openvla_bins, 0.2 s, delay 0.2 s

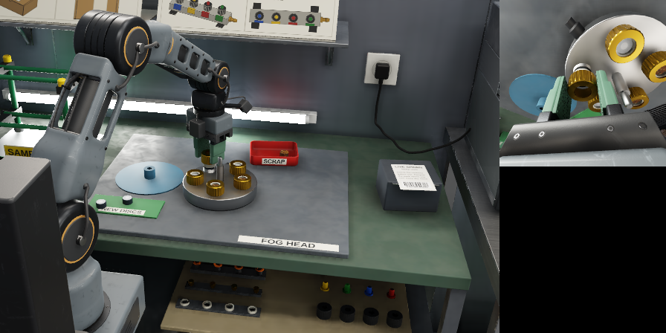R -92 -30 1368, -2 88 47, 75 33 -58, 37. Base. Camera 698, 3 -88 -47

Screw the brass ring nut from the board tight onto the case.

128 131 130 128 128 128 70 128 128 128
